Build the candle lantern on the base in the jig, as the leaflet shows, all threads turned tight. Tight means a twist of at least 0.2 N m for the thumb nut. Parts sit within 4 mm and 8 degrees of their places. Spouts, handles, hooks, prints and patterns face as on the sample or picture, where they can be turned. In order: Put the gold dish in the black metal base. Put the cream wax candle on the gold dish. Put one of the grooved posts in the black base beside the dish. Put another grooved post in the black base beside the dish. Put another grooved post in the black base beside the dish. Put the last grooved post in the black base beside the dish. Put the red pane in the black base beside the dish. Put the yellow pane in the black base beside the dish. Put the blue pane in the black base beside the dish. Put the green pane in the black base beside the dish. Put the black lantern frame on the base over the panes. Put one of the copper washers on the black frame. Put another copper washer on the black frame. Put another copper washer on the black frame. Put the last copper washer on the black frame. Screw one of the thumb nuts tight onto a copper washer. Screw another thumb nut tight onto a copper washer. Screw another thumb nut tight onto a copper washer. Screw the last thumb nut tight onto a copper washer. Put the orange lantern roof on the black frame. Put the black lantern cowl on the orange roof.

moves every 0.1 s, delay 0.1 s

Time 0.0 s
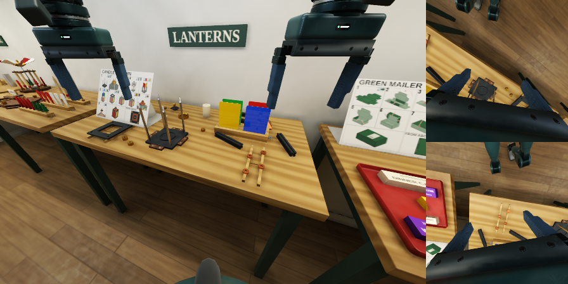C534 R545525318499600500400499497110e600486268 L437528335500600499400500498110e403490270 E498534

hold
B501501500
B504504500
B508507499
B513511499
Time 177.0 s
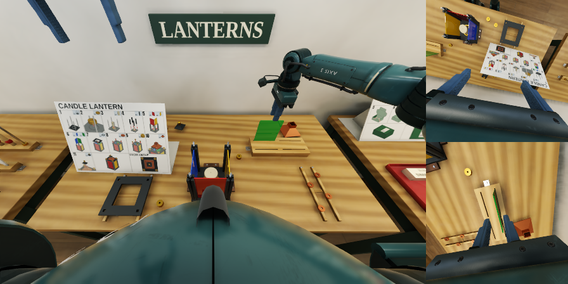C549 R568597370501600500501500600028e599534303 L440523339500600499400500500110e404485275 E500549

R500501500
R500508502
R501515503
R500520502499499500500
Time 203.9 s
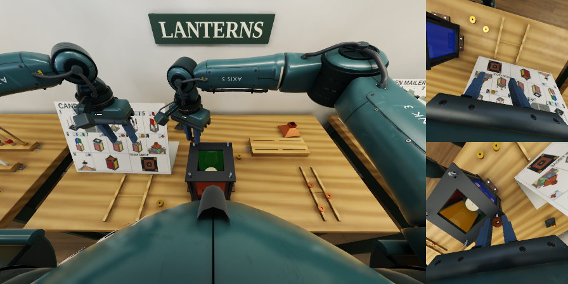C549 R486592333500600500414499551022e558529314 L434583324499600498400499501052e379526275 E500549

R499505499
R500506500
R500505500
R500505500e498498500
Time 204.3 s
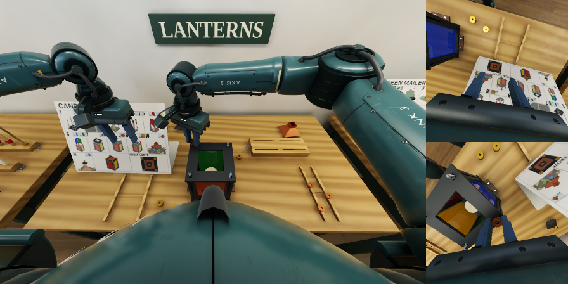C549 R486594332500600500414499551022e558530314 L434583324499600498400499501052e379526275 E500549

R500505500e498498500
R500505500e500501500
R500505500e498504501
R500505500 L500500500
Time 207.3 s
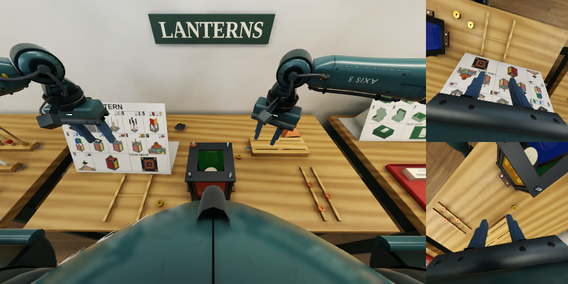C549 R547587328499600500412499547040e613528292 L417583324499600498400499499052e373530264 E500549

R546533497500499499500e526513470
R542539497500499500500e519512474
R538543497500499500500
R536545498500499499500
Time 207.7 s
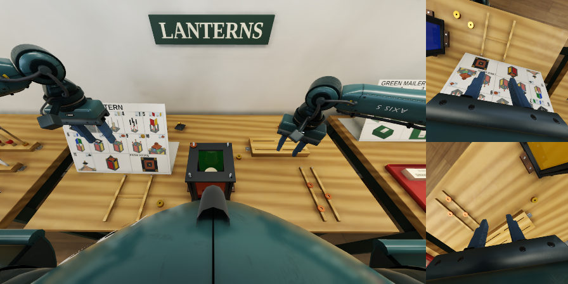C549 R566599326500600500411500545040e625534278 L417584324499600498400499499052e373530264 E500549

R534546498500499499500
R532544498
R526535498
R518524498
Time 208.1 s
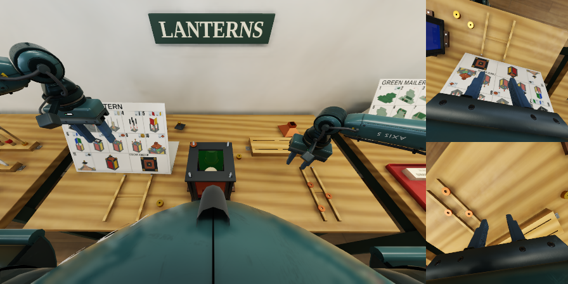C549 R582619325501600500410501544040e629541271 L417583324499600498400499499052e373530264 E500549

R509512499
R502504500500499500500
hold
hold
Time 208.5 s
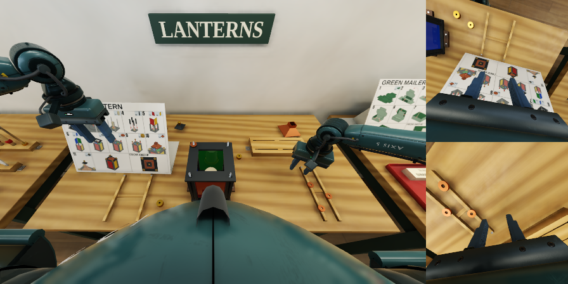C549 R589628324501600500410501543040e630542270 L417583324499600498400499499052e373530264 E500549

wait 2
B498498500
B493491500
B486483500
R502500499 B482477500
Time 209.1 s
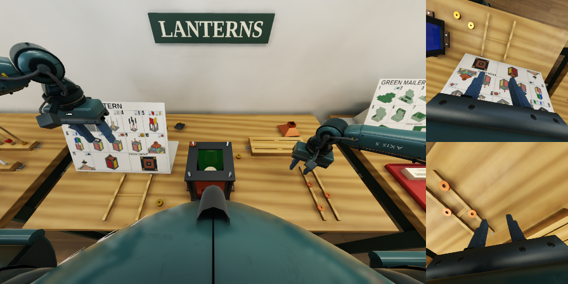C549 R589628324501600500410501543040e630542269 L417583324499600498400499499052e374530263 E500549

B480475500
B483478500
B489485500
hold
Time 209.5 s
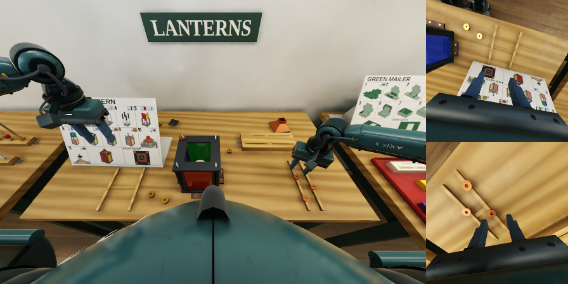C548 R589628325501600500410501543040e629543270 L417583324499600498400499499052e373530264 E500549

hold
hold
hold
hold
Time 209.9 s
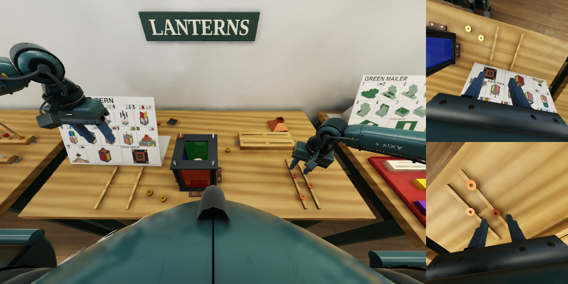C549 R589628324501600500410501543040e630542270 L417583324499600498400499499052e373530264 E500549

hold
hold
R502510498500501500500
R503519496
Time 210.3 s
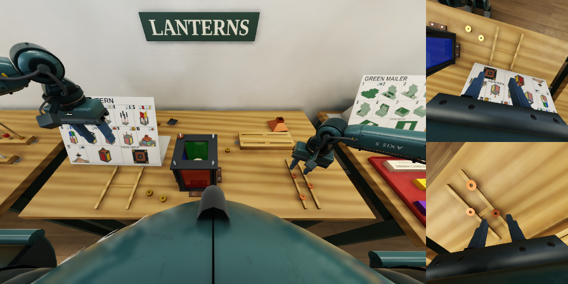C549 R589628324501600500410501543040e630542270 L417583324499600498400499499052e373530264 E500549

R503514497500501500500
R501504499
hold
hold
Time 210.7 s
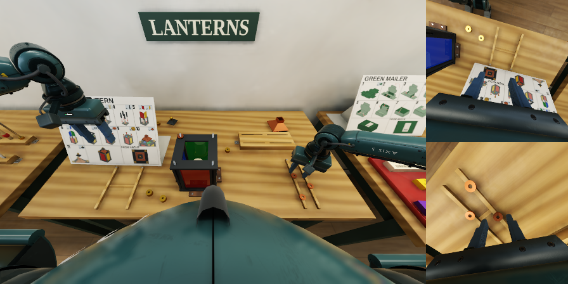C549 R590633323501600500410501544040e629544270 L417583324499600498400499499052e373530264 E500549

R500508501
R500516502
R500516501
R499512500
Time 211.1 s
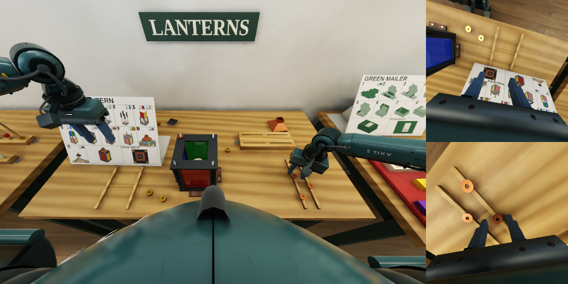C549 R590637324501600500410501544040e629545271 L417583324499600498400499499052e373530264 E500549

R500506500
R500502500
hold
hold
R500500500500500500460
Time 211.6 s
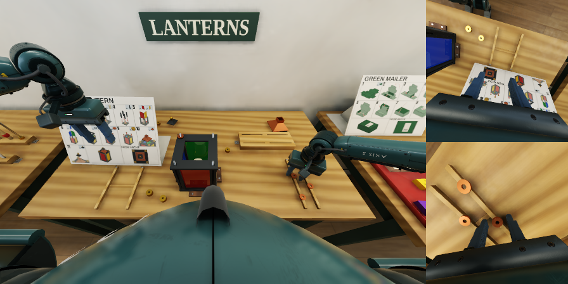C549 R590640324501600500410501544040e628547272 L417583324499600498400499499052e373530264 E500549

hold
hold
hold
hold
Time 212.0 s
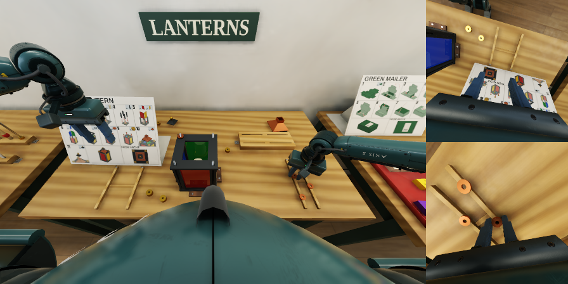C549 R590640324501600500410501544022e628547272 L417583324499600498400499499052e373530264 E500549

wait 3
R500494500
R499486500
R493476502
R484467504
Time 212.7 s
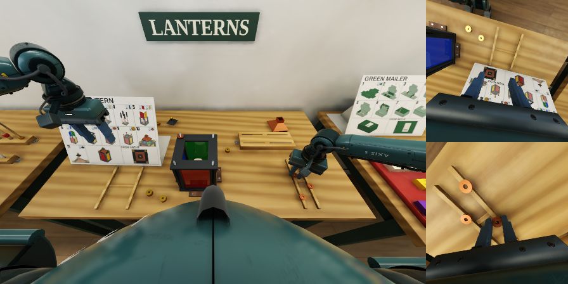C549 R590638324501600500410501544022e628546271 L417583324499600498400499499052e373530264 E500549

R472462507500501500500
R462461509e490487520
R457462511500501500500
R455464511
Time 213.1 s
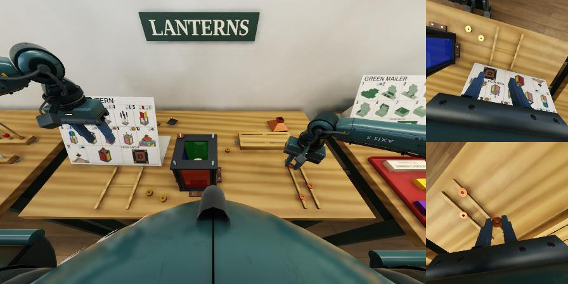C549 R578621327501600500411500545022e626541276 L417583324499600498400499499052e373530264 E500549

R454466511500501500500
R454466512500502500500
R454466512
R453467511500501501500e468484529
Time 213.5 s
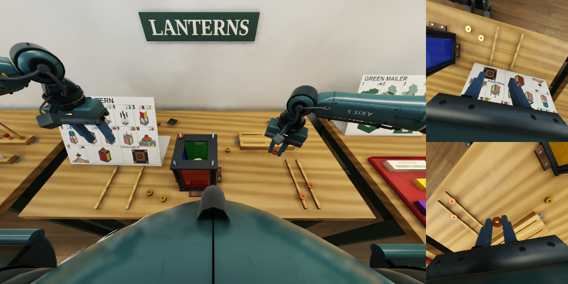C549 R558605332501600501412500547022e617536289 L417583324499600498400499499052e373530264 E500549

R451470512500501501500e465483528
R450474512500501500500
R448480513500502500500
R446486514
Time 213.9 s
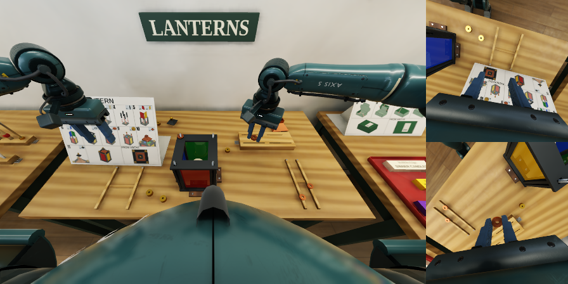C549 R536592337500600500413500548022e601530302 L417583324499600498400499499052e373530264 E500549

R445493514
R447500512500501501500
R458505510
R472508507
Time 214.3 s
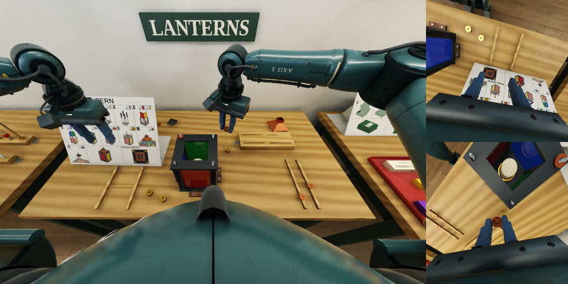C549 R515588343500600500413500550022e579529311 L417583324499600498400499499052e373530264 E500549

R487506504501500500500
hold
hold
hold
